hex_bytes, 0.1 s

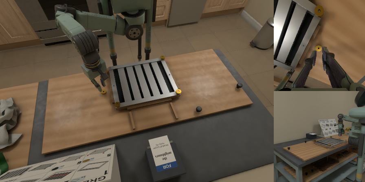R -178 589 423, 0 100 0, -73 0 -68, 18. Base. Camera 1556, -1 84 55, 100 1 0

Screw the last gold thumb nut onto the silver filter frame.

8058067F5800800800B55800800800
